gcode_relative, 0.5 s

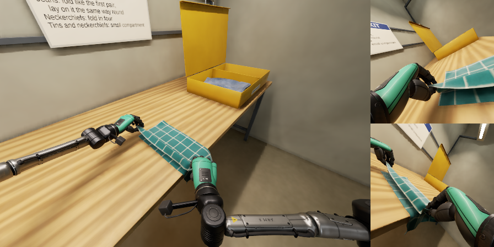R 459 -34 866, 61 8 -79, 79 -8 61, 0, tips 14 44 124, 25 49 125, 4 51 127, -13 47 122, -28 49 110. L 695 227 868, 53 -34 -78, -74 28 -62, 0, tips 15 -44 122, 21 -57 125, 4 -57 124, -13 -53 122, -28 -54 109. Base. Head 0 28. Camera 156 0 1291, 80 0 -59, 0 -100 0

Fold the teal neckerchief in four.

T1 G91 G1 X33.0 Y-28.3 Z37.3 A0.3 B2.7 C0.2 S0.0
T2 G91 G1 X31.9 Y-28.4 Z35.5 A-1.1 B0.0 C1.7 S0.5
